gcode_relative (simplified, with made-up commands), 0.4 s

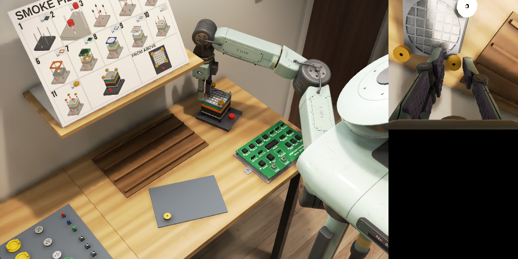R 787 -47 124, 0 0 -100, -54 84 0, 27. Base. Camera -129 732 1164, 54 -44 -71, -62 -78 1

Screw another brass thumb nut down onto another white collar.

G91 G1 X-0.6 Y-0.1 Z0.9 A0.1 B-0.1 C47.8 S27.0
